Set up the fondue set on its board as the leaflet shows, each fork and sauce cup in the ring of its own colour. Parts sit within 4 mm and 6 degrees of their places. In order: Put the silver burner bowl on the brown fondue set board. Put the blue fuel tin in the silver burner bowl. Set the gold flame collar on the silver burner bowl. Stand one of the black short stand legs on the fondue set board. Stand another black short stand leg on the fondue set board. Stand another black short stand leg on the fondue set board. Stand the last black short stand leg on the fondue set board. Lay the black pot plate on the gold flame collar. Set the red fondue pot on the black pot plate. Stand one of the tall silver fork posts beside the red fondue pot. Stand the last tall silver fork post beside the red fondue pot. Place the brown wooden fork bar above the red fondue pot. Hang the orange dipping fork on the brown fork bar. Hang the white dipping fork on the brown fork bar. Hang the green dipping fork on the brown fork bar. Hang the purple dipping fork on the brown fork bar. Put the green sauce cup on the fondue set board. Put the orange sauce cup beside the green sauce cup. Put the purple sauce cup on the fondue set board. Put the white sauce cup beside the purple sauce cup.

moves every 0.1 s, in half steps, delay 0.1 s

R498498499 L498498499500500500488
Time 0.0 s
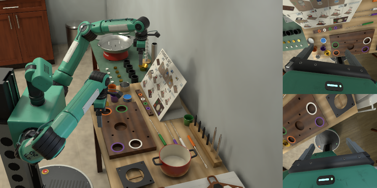C535 R464750553501600500496500400110e424711471 L509737674500600500497500400110e427711710

L495506504
L488520511500502500500e504526528
L479542529500506500500e495544549
L470566547500508500500e479550563
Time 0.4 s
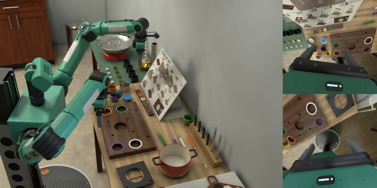C535 R464750553500600500496500400110e424711471 L507741675500600500495500400098e427713713

L465580556500508500500e471558569
L462584556500510500500e475574574
L463584555500510500500
R498500499 L465584556500510500500
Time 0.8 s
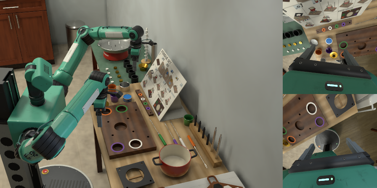C535 R464750553500600500496500400110e424712471 L500759688501600500488500401098e422727728

L462584556500510500500
L462584556499510502500
L462586556499510502500e466586547
L463584555502510501500
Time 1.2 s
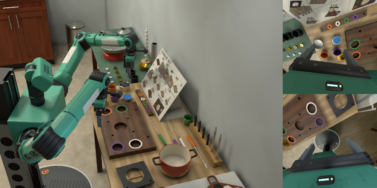C535 R464750554500600500496500400110e424712471 L492778701500600499481500402098e413744741

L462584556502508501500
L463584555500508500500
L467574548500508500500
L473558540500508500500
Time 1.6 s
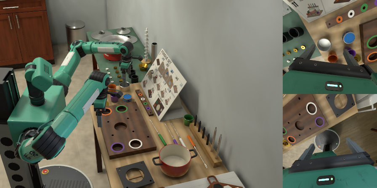C535 R464750554500600500496500400110e424711471 L485797713500600500474500403098e403762749

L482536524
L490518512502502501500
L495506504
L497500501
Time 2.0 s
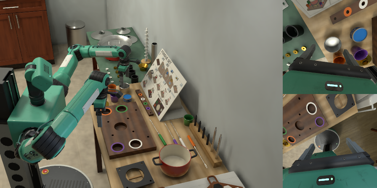C535 R464750554500600500496500400110e424712471 L482804718500600500471500404098e398771752

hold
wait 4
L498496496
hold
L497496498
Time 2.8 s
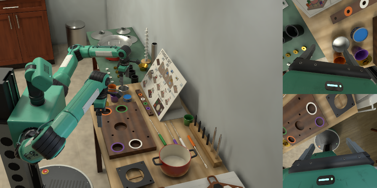C535 R464750554500600500496500400110e424712471 L482804718500600500471500404098e398771752

hold
hold
L496498483
L495498466
L495496455
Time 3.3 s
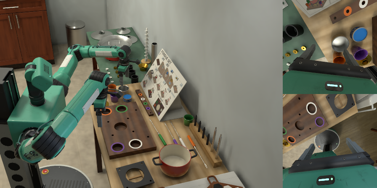C535 R464750554500600500496500400110e424712471 L481804717500600500471500404098e398771752

L494496454
L495498464
L497498479
L496498491
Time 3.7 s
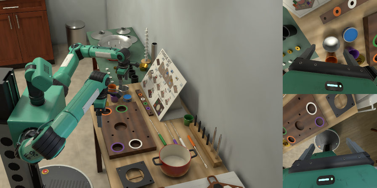C535 R464750553500600500496500400110e424712471 L481804708500600500471500404098e400768751

hold
hold
hold
L498514499499500497500
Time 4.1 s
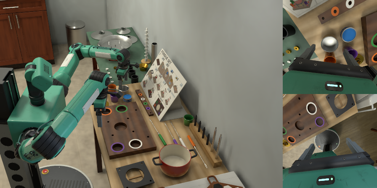C535 R464750554500600500496500400110e424711471 L480804707500600500471500404098e401768751

L501530498
L501544498
L499546497
L498534499
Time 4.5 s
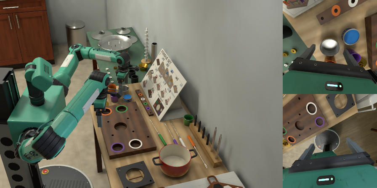C535 R464750554500600500496500400110e424711471 L481812707501600500471500404098e400770751

L498518499
L498506499
hold
hold
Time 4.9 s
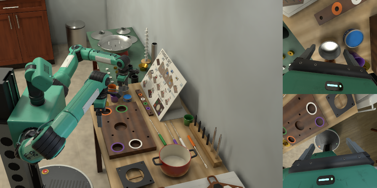C535 R464750554500600500496500400110e424711471 L481816707501600500471500404098e399772751

L498498499498500499468
hold
hold
hold
hold
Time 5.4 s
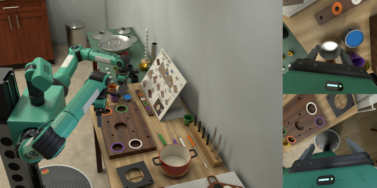C535 R464750554500600500496500400110e424711471 L481816707501600499471499404071e399772751

L498496499500500500494
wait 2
L498482496
L499464494503502499500
L498438485503506499500
L499418468500510500500
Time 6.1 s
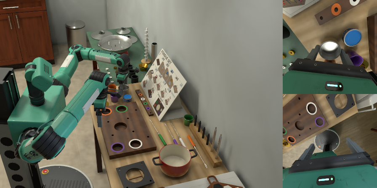C535 R464750554500600500496500400110e424711471 L481813707501600500471500404071e399771751

L499420445500512500500
L499434423500514500500
L496454408500514500500
L497468399500514500500
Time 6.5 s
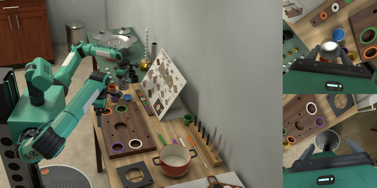C535 R464750554500600500496500400110e424712471 L481797696501600500462500407071e406762749

L498482395500514500500
L498492395499512502500e556444464
L499498393497512501500e560446457
L499500393498512499500e563450452
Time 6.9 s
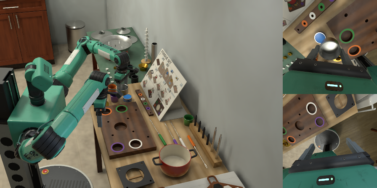C535 R464750554500600500496500400110e424712471 L481793674500600500453500412071e418751742

L499502393498512499500e565454446
L498504395500512500500e565456442
L498502395500512500500e567458436
L498502395498512499500e565462430
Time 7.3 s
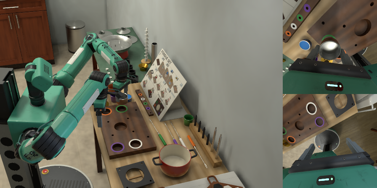C535 R464750553500600500496500400110e424712471 L481794651500600500445500416071e432740730

L498502395498512499500e563466426
L499504396498512499500e562470421
L500514398498512499500e561478418
L499526407500512500500e556488422
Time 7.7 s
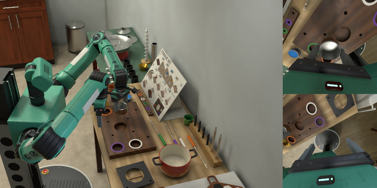C535 R464750553500600500496500400110e424711471 L481795628501600500438500422071e446732714

L498540435500510500500e544502445
L500544467497508501500e530514471
L499534490
L498520499
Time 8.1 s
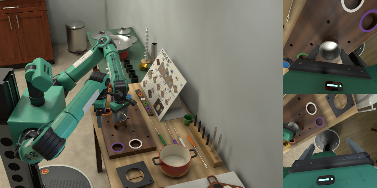C535 R464750553500600500496500400110e424711471 L481803613500600500432500427071e456731702

hold
hold
hold
L499498502
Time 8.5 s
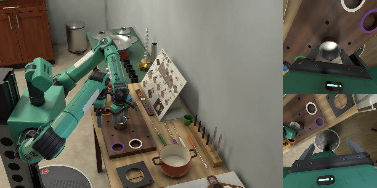C535 R464750553500600500496500400110e424711471 L481805613500600499431499427071e457732701

hold
hold
hold
L498500503
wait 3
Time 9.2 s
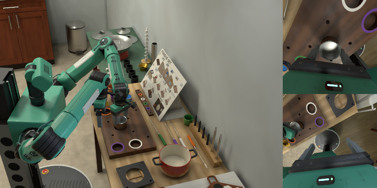C535 R464750553500600500496500400110e424711471 L481806613500600499431499427071e457733702

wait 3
L497500501
L497504501501500498500
L498508499
L498510499
L497510501
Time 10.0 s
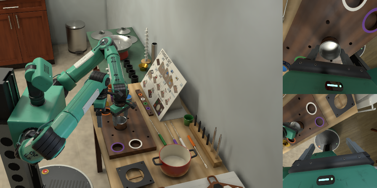C535 R464750553500600500496500400110e424711471 L481807613501600500431500427071e457733701

L497510501
L497510501
L497510501
L500508500
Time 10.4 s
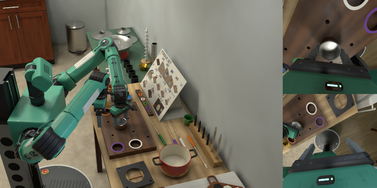C535 R464750553500600500496500400110e424711471 L481810613501600500431500427071e458734701

L500508500
L497510501
L497510501
L497510501
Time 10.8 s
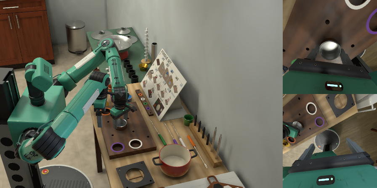C535 R464750553500600500496500400110e424711471 L481812613501600500431500427071e458735701

L497510501
L498508499
L498506499
hold
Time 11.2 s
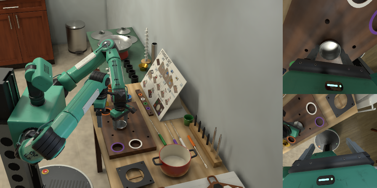C535 R464750553500600500496500400110e424711471 L481815613501600500431500427071e459736701

hold
L497502501500500500513
hold
hold
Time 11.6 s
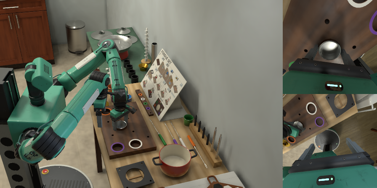C535 R464750553500600500496500400110e424711471 L480815613501600499431500427084e459737701

hold
L500496500
L500480500e494488498
L498458506500500500496
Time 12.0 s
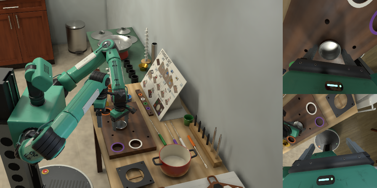C535 R464750553500600500496500400110e424711471 L481814613500600500431500427084e459736701

L500434523
L502430549500502500500
L505456581e450506568
L509484602500502500500e444524581
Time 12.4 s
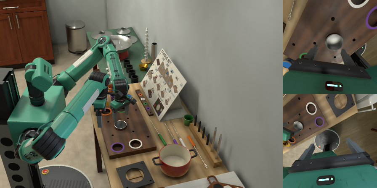C535 R464750553500600500496500400110e424711471 L481802621501600499431500428080e453733707

L508500611500504500500e442538584
L508506611e441542579
L509506610502502501500e441542571
L509506610502502501500e441544564
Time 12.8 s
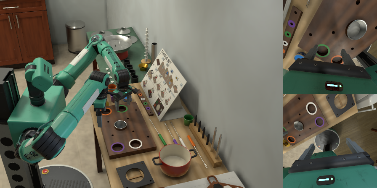C535 R464750553500600500496500400110e424712471 L483802645501600499429500429080e440740725

L509504610e439546559
L509504610503502499500e438544553
L507506609503504499500
L509506602
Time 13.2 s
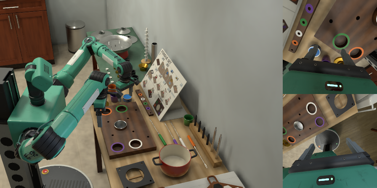C535 R464750553500600500496500400110e424712471 L486803669500600499428500431080e426750738

L508504585
L504502561
L502500534502502501500
L501498517
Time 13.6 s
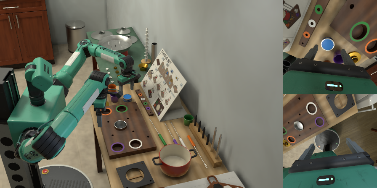C535 R464750554500600500496500400110e424712471 L487805686500600499427500431080e416759745

hold
hold
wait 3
L498496496
hold
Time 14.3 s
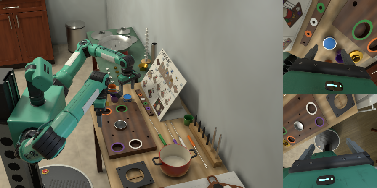C535 R464750554500600500496500400110e424712471 L487804687500600500427500432080e415760745

hold
L499514497
L499532497e499502502
L501544498
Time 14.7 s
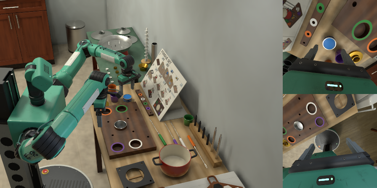C535 R464750553500600500496500400110e424711471 L487805687500600500427500432080e416760745

L501544498501500498500
L499534497
L499518497
hold
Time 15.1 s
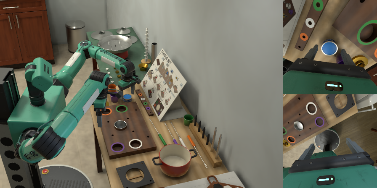C535 R464750554500600500496500400110e424712471 L488815687500600500427500432080e416762746

L498500499
L498498499500498500472
hold
hold
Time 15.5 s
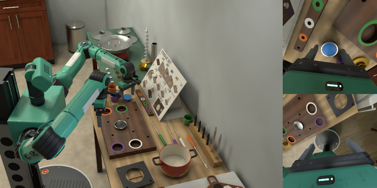C535 R464750554500600500496500400110e424712471 L488816687500600500427500431068e416762746

hold
hold
L498498499500500500495
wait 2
L497482498501502498500
L497466493501508498500
L496448472500520500500
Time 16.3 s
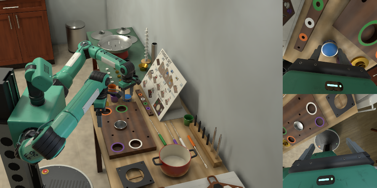C535 R464750554500600500496500400110e424712471 L488815687500600501427501432057e416762746

L494438446500534500500
L491448424500540500500e539452472
L488464407500544500500
L487474400500544500500
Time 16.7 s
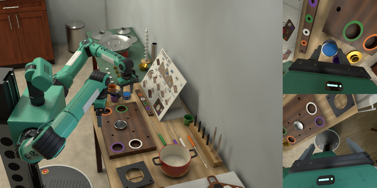C535 R464750554500600500496500400110e424712471 L487804677501600501414501449057e421755742

L488478398499542502500
L490478399499540502500e559456447
L488480398498542499500e558456442
L488480398498542499500e559464440
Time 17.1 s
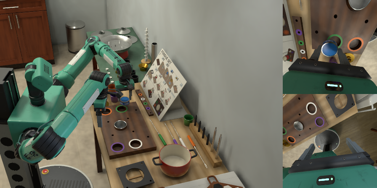C535 R464750554500600500496500400110e424712471 L485799655500600501402500479057e434745732

L487480400499542502500e560466434
L489480401499542502500e556468429
L488480398498542499500e556472426
L487492400498544499500e555482424
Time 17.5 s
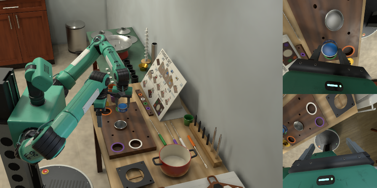C535 R464750553500600500496500400110e424712471 L483795633500600501401500512057e446737718

L489506408500546500500e553490427
L493524436500538500500
L494536468498524499500
L496530491498512499500
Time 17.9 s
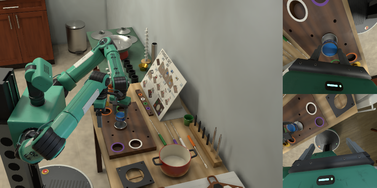C535 R464750553500600500496500400110e424712471 L481797614500600501410499543057e457735703

L498518499
hold
hold
hold
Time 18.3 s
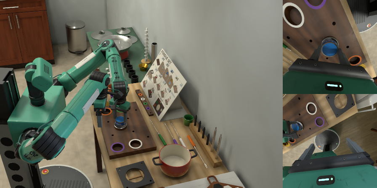C535 R464750553500600500496500400110e424712471 L481802612500600500412500547057e459737702

hold
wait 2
L498500503
hold
hold
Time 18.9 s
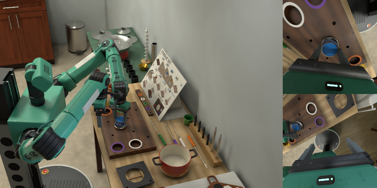C535 R464750553500600500496500400110e424712471 L481802613500600500412500547057e459737702

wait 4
L499506502
L499516502
L497522501
L497524501
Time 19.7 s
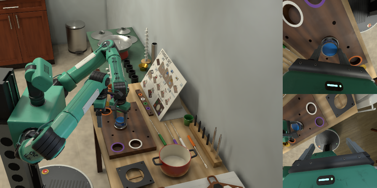C535 R464750553500600500496500400110e424712471 L481804613500600501412500547057e459738703

L497524501e506506499
L497520501
L498514499
L500510500500500500508
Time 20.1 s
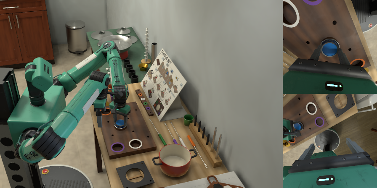C535 R464750553500600500496500400110e424711471 L481809613500600500412500547057e460740703

L499504502
L497500501500500500510
hold
hold
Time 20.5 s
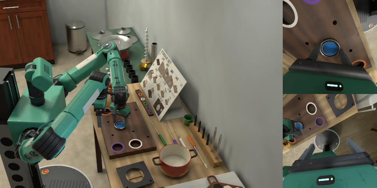C535 R464750553500600500496500400110e424711471 L481811613500600500412500547067e461741703

hold
hold
L499498502500500500491
hold
hold
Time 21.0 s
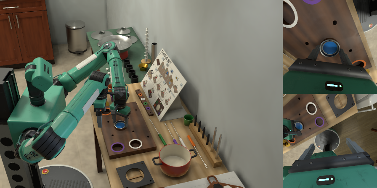C535 R464750553500600500496500400110e424711471 L481811613500600500412500547058e461741703

L498498499500500500503
hold
hold
hold
L497484501
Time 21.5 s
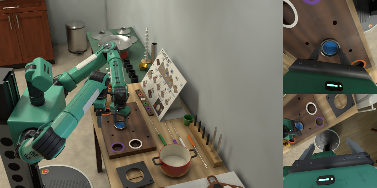C535 R464750553500600500496500400110e424711471 L481810613500600500412500547061e461741702

L498464503498500499505
L490442515497502501500
L481432530493502503500e464486539
L467454557491502506500e448502567
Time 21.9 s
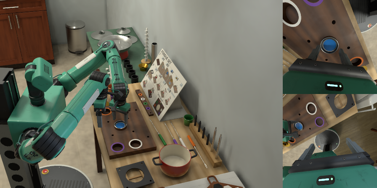C535 R464750553500600500496500400110e424711471 L480803614500600500412500548066e458739705

L453486582491502506500e438528591
L448508590490502505500e431546598
L448514590490502505500e424552594
L448518590491504506500e417556587
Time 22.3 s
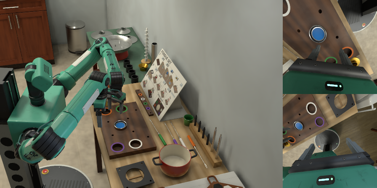C535 R464750553500600500496500400110e424711471 L471799630496600492413501549066e445743723

L449518588491504506500
L450516591491502506500
L451516590493502507500
L449516588493502507500
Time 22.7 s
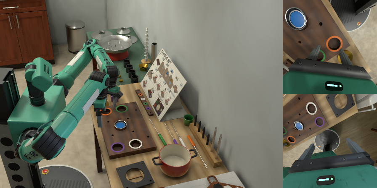C535 R464750553500600500496500400110e424711471 L461802650492598485414501551066e424757741

L452514583492502505500
L459512569493502503500
L470508552495502504500
L484504530
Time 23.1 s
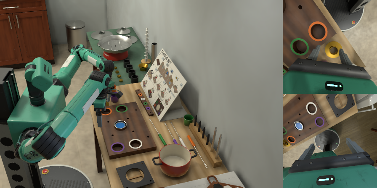C535 R464750554500600500496500400110e424712471 L450806668488597479415501552066e401773751

L490502515
hold
L497498501
hold
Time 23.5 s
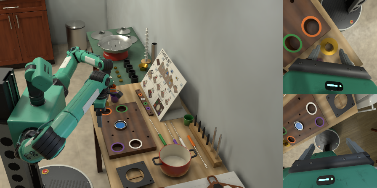C535 R464750553500600500496500400110e424712471 L448807672487597478415500553066e396776752

hold
hold
hold
L498498496
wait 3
L499514497
